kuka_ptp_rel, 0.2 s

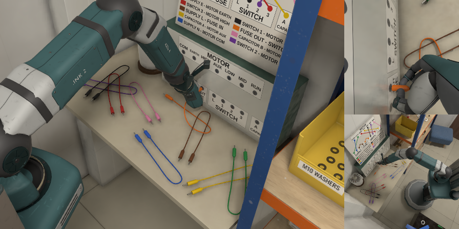R joints 19 67 81 1 144, 722 -216 876, 90 7 -43, -38 -37 -85, 0, tips 16 35 106, 18 56 109, 6 45 63. Torso joints 759. Base. Camera -258 -393 1717, 69 19 -70, 27 -96 1

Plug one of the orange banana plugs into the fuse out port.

PTP_REL {A1 0.09, A2 0.40, A3 -1.38, A4 0.98, A5 -0.08}
GRIP(0.0)
